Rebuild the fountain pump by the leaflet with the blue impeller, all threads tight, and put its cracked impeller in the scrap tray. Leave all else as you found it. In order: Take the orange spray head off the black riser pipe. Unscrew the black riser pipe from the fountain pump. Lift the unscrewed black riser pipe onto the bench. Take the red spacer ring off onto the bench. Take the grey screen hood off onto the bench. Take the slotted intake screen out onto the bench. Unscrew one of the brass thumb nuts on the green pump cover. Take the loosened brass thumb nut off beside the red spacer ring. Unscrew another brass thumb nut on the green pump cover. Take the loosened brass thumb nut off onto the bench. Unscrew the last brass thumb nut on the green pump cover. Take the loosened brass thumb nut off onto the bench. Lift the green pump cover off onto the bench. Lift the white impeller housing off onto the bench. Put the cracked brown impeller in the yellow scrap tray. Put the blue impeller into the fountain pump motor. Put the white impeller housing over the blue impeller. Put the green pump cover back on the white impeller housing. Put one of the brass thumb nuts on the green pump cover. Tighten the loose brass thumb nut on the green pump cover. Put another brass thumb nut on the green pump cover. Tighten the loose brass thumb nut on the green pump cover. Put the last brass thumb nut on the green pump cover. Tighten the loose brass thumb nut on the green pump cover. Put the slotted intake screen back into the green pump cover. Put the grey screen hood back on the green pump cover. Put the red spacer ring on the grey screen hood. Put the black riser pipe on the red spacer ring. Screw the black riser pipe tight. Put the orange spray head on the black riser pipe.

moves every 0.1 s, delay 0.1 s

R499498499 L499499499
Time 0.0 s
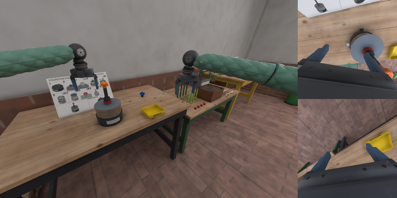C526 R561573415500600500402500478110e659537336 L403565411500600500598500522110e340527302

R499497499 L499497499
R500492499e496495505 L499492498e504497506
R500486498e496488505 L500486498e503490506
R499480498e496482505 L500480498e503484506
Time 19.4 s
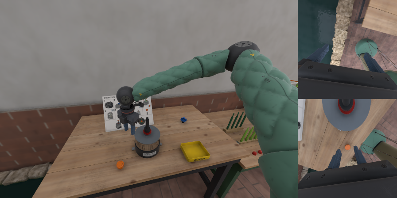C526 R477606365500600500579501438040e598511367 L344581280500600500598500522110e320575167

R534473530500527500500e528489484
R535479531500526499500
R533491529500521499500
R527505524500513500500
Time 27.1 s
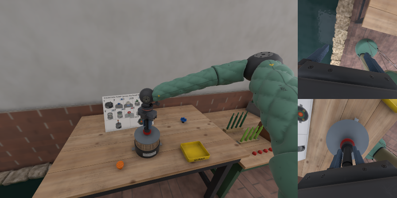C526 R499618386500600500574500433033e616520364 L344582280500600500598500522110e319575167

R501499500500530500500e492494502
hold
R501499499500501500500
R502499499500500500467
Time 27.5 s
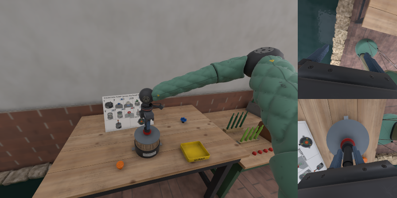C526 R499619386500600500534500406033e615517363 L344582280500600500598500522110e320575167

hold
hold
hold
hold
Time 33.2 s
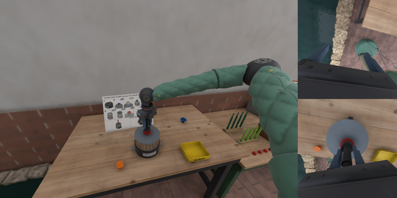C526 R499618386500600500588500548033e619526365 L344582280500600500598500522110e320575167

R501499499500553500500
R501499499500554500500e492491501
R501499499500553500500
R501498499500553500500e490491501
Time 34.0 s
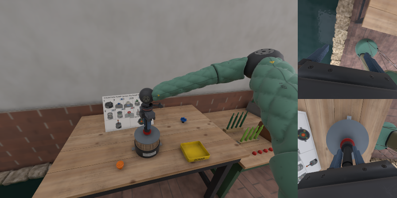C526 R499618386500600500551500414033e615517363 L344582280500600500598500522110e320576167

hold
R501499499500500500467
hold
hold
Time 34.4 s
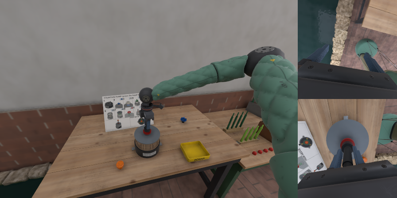C526 R499618386500600500534500406033e615516363 L344581280500600500598500522110e320575167

hold
R501498500500496500500
R501498500500477500500
R501498500500457500500
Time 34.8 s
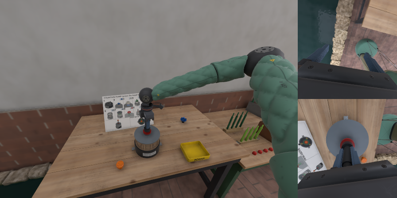C526 R499618386500600500536500407020e615517363 L344581280500600500598500522110e319575167

R501498500500448500500e500512505
R501498500500445500500
R501498499500447500500e500511504
R501498499500446500500
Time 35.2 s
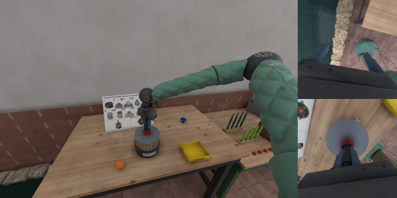C526 R499618386500600500589500455020e617522364 L344581280500600500598500522110e320575167

R501498499500445500500e500510504
R501498499500446500500
R501498499500446500500e499510504
R501498499500447500500
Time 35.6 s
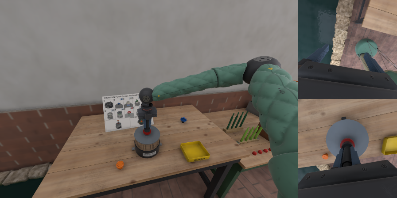C526 R499618386500600500594500535020e618526365 L344582280500600500598500522110e320575167

R502498499500446500500e499509503
R502498499500446500500
R502498500500446500500e497510504
R502498500500447500500
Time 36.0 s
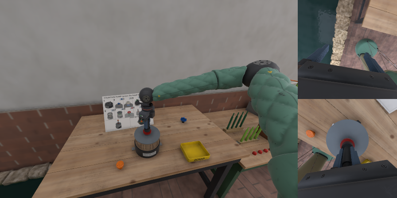C526 R499618386500600500538500592020e620529365 L344581280500600500598500522110e320575167

R501498500500447500500e496507504
R502497500500447500500
R502497500500445500500e497507503
R502497500500445500500
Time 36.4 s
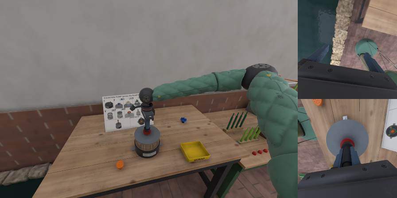C526 R499618386500600500460500591020e621533366 L344582280500600500598500522110e320575167

R502497500500446500500e497506503
R502496500500448500500
R502496500500447500500e496506503
R502496500500446500500e495505503
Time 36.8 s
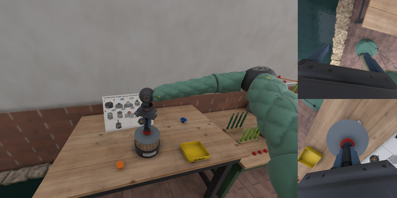C526 R499618386500600500405500532020e621536366 L344582280500600500598500522110e320575167

R502496500500446500500e496506503
R501495500500450500500e497506503
R501495500500469500500e495504503
R501495500500490500500
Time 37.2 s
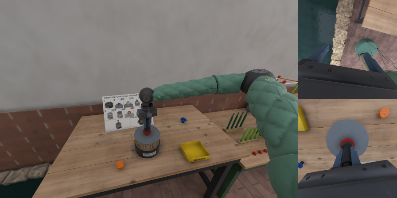C526 R499618386500600500411500454020e622538366 L344582280500600500598500522110e320575167

hold
hold
R502495500500501500513
hold
hold
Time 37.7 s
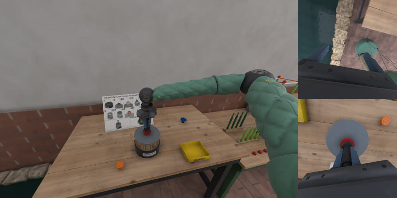C526 R499618386500600500416500446020e622538366 L344582280500600500598500522110e320576167

hold
R501500499500512500500
R501500499500534500500e494497502
R501499499500549500500
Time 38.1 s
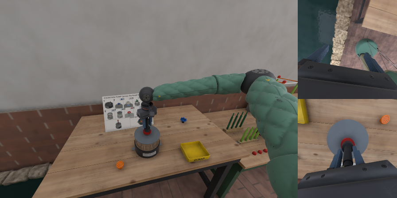C526 R499617386500600500414500448033e622538366 L344582280500600500598500522110e320576167

R501499499500554500500e493496502
R501500499500553500500
R501499499500553500500e496494501
R501499499500553500500
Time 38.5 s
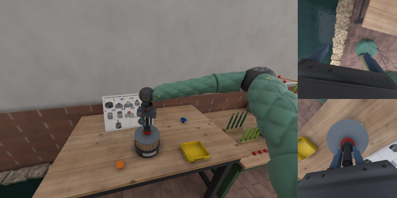C526 R499617386500600500404501528033e621536366 L344582280500600500598500522110e320575167

R501498500500553500500
R501499499500554500500e496494501
R501499499500553500500
R501499499501554500500e494493501
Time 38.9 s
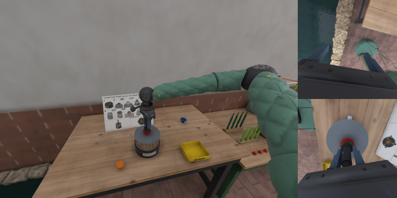C526 R499617386500600499455501589033e620533366 L344581280500600500598500522110e320575167

R501499499501553500500
R501499499500553500500e495493501
R501499499500553500500
R501499500500554500500e494493501
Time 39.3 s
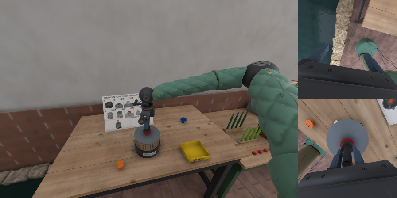C526 R499617386500600500535500594033e620529365 L344581280500600500598500522110e320575167

R501499499500553500500
R502498499500554500500e494493501
R502499499501554500500
R501499500501554500500e493491501
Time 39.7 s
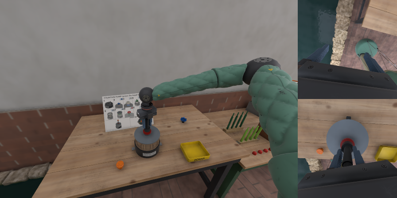C526 R499617386500600500588500548033e619526365 L344581280500600500598500522110e320575167

R501499499500554500500
R501499499500554500500e493490500
R501499499500553500500
R501498499500541500500
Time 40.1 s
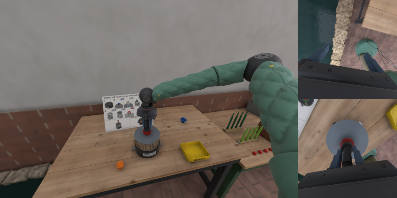C526 R499618386500600500591500458033e617521364 L344582280500600500598500522110e320575167

R501499500500519500500
hold
hold
R501498499500500500467
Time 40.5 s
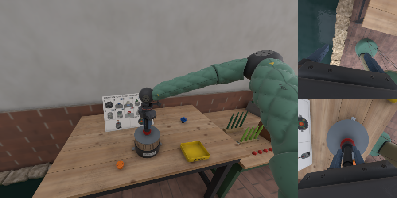C526 R499618386500600500569500428033e616520364 L344581280500600500598500522110e320575167

hold
hold
hold
hold
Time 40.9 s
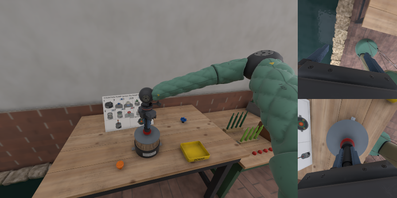C526 R499618386500600500569500428021e616520364 L344581280500600500598500522110e319575167

hold
R501499500500487501500e497502502
R501499500500466501500
R501499499500451500500
R501499499500446501500e501512504
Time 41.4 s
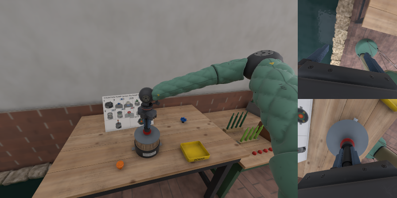C526 R499618386500600500579500438021e616520364 L344581280500600500598500522110e320575167

R501499499500445501500
R501499499500445501500
R501499499500446501500e499512504
R501499499500446500500
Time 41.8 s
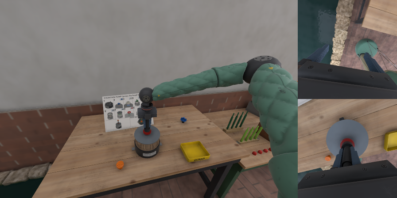C526 R499618386500600500597500524021e618525365 L344582280500600500598500522110e320575167

R501499499500447500500e499511504
R501499499500446500500
R502499499500446500500e498509503
R502498499499446500500
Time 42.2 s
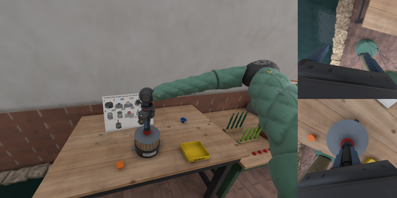C526 R499618386500600500557500582021e620529365 L344582280500600500598500522110e320576167

R502498499500447500500e498507503
R502498499500447500500
R502498500500446500500
R502497500500446500500e497506503
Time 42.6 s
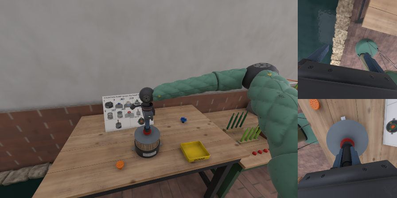C526 R499617386500600500469500595021e621532365 L344582280500600500598500522110e320575167

R502497500500446499500
R502497500500446499500
R502497500500447500500e497506503
R502496500500446500500
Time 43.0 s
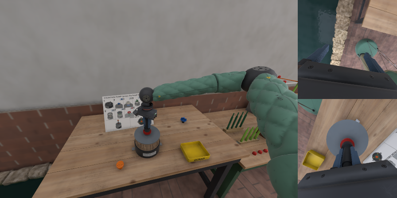C526 R499617386500600500409500542021e622536366 L344582280500600500598500522110e320575167

R502496500500446499500e497505503
R502496500500447500500e495505503
R501496500500458500500e495503503
R501498500501481500500
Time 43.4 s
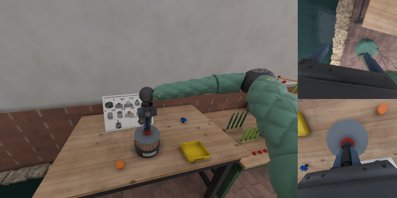C526 R499617386500600499404500471021e622537366 L344582280500600500598500522110e320575167

hold
hold
R501488499500500500500
R500477499500501500500
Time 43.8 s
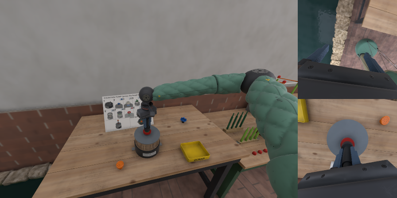C526 R499617386500600500416500446021e622538366 L344582280500600500598500522110e320575167

R495467495500507500500
R488464490500513500500
R476475483500519500500e474481507
R465492476500524500500e461485513
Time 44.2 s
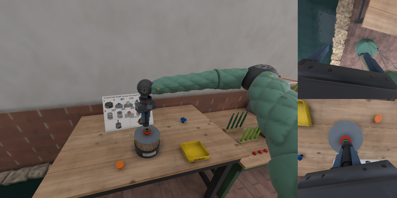C526 R496604384500600500411500455021e620532366 L344582280500600500598500522110e319576167

R460506474500527500500e456491516
R461515474500528500500e455497516
R463521474500528501500e455501515
R464523475500528501500e454503514
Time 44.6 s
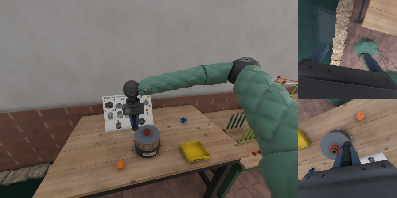C526 R479606373501600500400501494021e603526371 L344582280500600500598500522110e320575167

R465525475500528501500e452505513
R465527476500528501500
R465529476500528501500
R467531477500528500500
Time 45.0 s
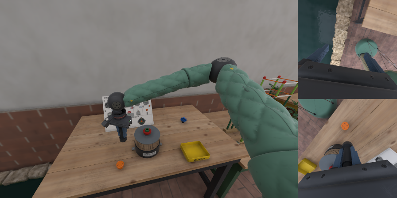C526 R463617363501600500407501536021e584527376 L344581280500600500598500522110e320575167

R468531479500528500500
R469533479501527501500e452515506
R471534480501524501500e453516504
R476531483500519501500
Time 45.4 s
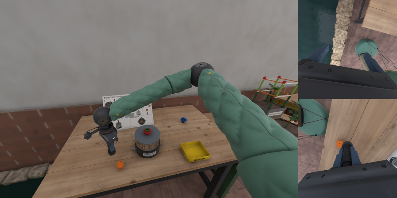C526 R450630354501600499427501568021e564533380 L345582280500600500598500522110e320575167

R485525487500511501500
R493517493
R498508497
R500502499500500500500
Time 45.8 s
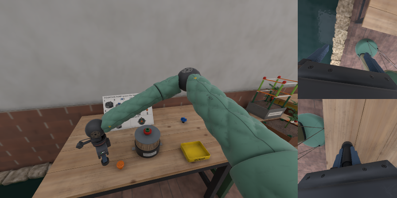C526 R441644348500600500445500583021e553539381 L345581280500600500598500522110e320575167

hold
hold
hold
hold
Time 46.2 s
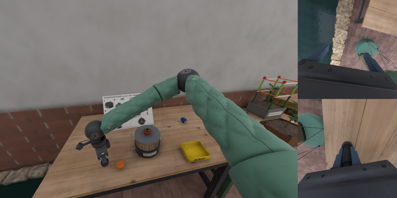C526 R440645348500600499445501583021e552540381 L345581280500600500598500522110e320575167

R501506499
R501514499
R501520499
R501521499
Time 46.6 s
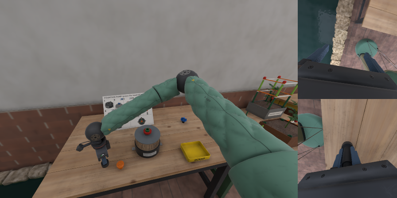C526 R440648348500600500444501583021e551542381 L345581280500600500598500522110e320575167

R501517500e492512501
R501512499e494508501
R501505499
hold
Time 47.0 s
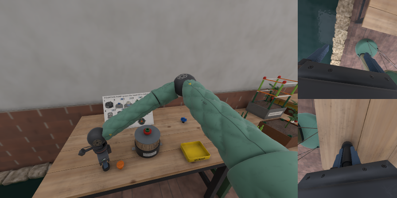C526 R440657348500600499445501583021e549547382 L345582280500600500598500522110e320575167

hold
hold
R501499499500500500519
hold
hold
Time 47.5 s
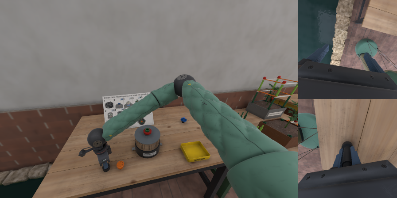C526 R440657348500600499445501583021e549547382 L345582280500600500598500522110e320575167

hold
R501492500
R501480500
R502467499
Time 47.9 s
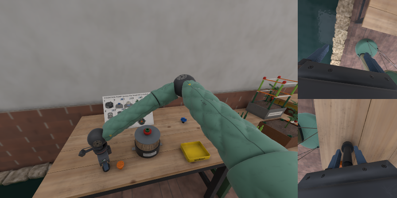C526 R440656348500600499445501583040e549547382 L345582280500600500598500522110e320575167

R501457499
R503457500e506477496
R507464502500501500500e510481497
R516472509500503500530e518487498
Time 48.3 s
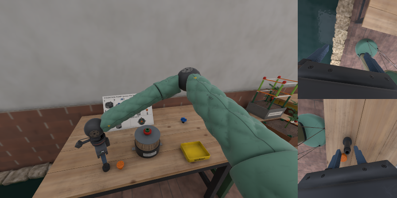C526 R441640348500600500445500583040e553537380 L345582280500600500598500522110e320575167

R528474518500505500500e532488498
R538478523500507500500e541490497
R542481525500508500500e544492496
R542485525500508500500e543495495
